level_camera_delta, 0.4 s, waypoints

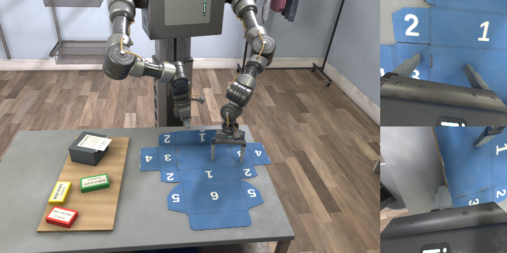R 21 808 1126, 22 96 -18, 9 -20 -98, 0. L 186 860 1003, -1 97 -25, -100 0 5, 110. Base. Camera 876, 2 57 82, 100 -4 0

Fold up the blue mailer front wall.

R507539436519503516500 L500512503502502500501 B500500500
